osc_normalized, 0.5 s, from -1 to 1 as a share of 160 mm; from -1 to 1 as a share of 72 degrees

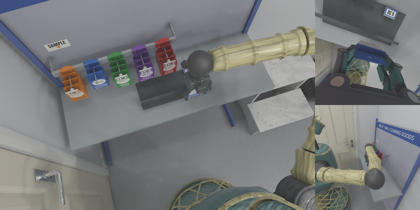R 581 -121 159, 1 -1 -100, -11 -99 0, 69. Camera 257 143 1115, 33 -10 -94, -43 -90 -5

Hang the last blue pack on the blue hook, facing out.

[0.199, 0.858, 0.093, 0.000, 0.001, -0.013, -0.19]
